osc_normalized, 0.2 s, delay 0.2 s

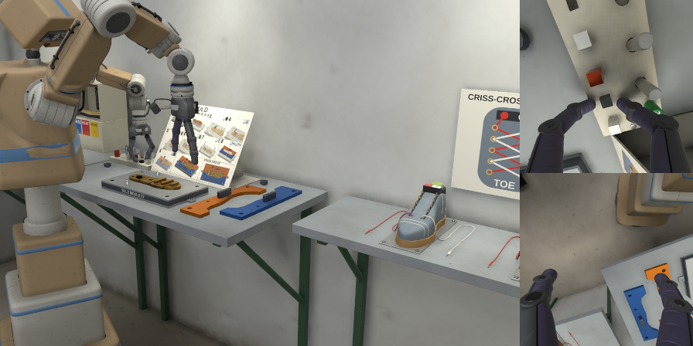R 327 -344 255, 0 0 -100, 0 100 0, 126, tips 0 -74 146, 0 74 147. L 437 479 39, 0 0 -100, 99 15 0, 27, tips 0 22 146, 0 -22 146. Base. Camera -139 -1639 593, 45 85 -28, 88 -47 0

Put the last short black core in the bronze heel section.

[-0.001, -0.003, 0.000, 0.000, 0.000, 0.000, -1.00, 0.000, 0.000, 0.000, 0.000, 0.000, 0.000, 0.001, -0.003, -0.002, 0.000, 0.000, 0.000, 0.57, 0.000, 0.000, 0.000, 0.000, 0.010, 0.000, 0.000, 0.000, 0.000]
